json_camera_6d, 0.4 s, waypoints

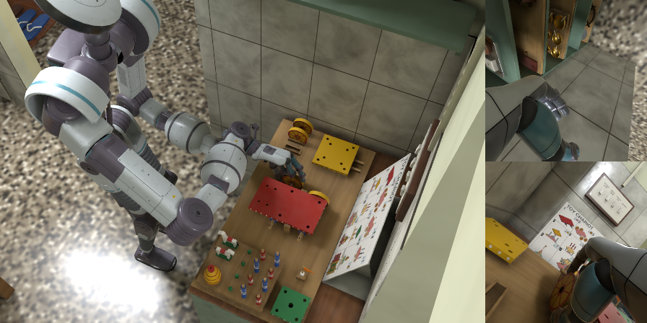R 178 60 1948, 47 75 47, 73 -2 -69, 48, tips 21 11 153, 22 104 155, 9 56 79. L -39 -101 2292, -15 -59 79, -73 -48 -49, 56, tips 22 -19 153, 30 -96 155, 6 -96 154. Base. Camera 2585, -3 -54 -84
{"right": {"position": [0.178, 0.060, 1.948], "rotation": [0.506, -0.665, 0.549, 0.726, -0.016, -0.688], "gripper": 0.048, "thumb": [0.021, 0.011, 0.153], "index": [0.022, 0.104, 0.155], "middle": [0.009, 0.056, 0.079]}, "left": {"position": [-0.039, -0.101, 2.292], "rotation": [-0.673, 0.647, 0.359, -0.725, -0.480, -0.494], "gripper": 0.056, "thumb": [0.022, -0.019, 0.153], "index": [0.030, -0.096, 0.155], "middle": [0.006, -0.096, 0.154]}, "base": [0.000, 0.000, 0.000]}

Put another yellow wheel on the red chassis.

{"right": {"position": [0.175, 0.064, 1.946], "rotation": [0.506, -0.665, 0.549, 0.726, -0.016, -0.688], "gripper": 0.033, "thumb": [0.023, 0.028, 0.152], "index": [0.022, 0.088, 0.154], "middle": [0.009, 0.056, 0.079]}, "left": {"position": [-0.039, -0.102, 2.291], "rotation": [-0.673, 0.647, 0.358, -0.725, -0.480, -0.494], "gripper": 0.057, "thumb": [0.022, -0.019, 0.153], "index": [0.030, -0.096, 0.155], "middle": [0.006, -0.096, 0.154]}, "base": [0.000, 0.000, 0.000]}
